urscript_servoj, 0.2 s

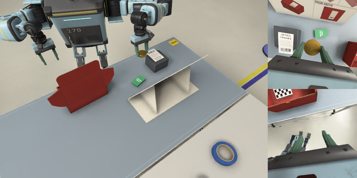R joints 125 53 -84 135 95 -89 58, 382 -181 154, 18 9 -98, 43 -90 0, 65. L joints 132 73 -90 121 91 -97 68, 437 368 180, 20 8 -98, 34 -94 0, 52. Torso joints 424. Base. Camera 1226 176 879, -60 11 -80, 17 99 0
servoj([2.1823, 0.9221, -1.4649, 2.3579, 1.6507, -1.5562, 1.0037]) # right
rq_move(104) # right
servoj([2.3049, 1.2731, -1.5662, 2.1182, 1.5949, -1.6969, 1.1859]) # left
rq_move(134) # left
set_torso([0.424])
set_base([0.000, 0.000, 0.0000])

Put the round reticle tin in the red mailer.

servoj([2.1832, 0.9231, -1.4633, 2.3582, 1.6518, -1.5565, 1.0033]) # right
servoj([2.2865, 1.0917, -1.5828, 2.1090, 1.5960, -1.6627, 1.3692]) # left
rq_move(157) # left
